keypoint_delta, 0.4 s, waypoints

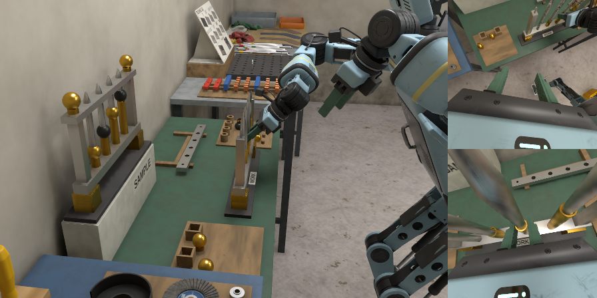R 79 579 1283, -69 71 10, 13 -1 99, 21. L 240 323 880, -37 86 34, 68 0 73, 56. Base. Camera 718, 0 44 90, 100 0 0

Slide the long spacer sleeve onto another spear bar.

R500501500498500489501500511 L500500500500500500500500500 B500500500
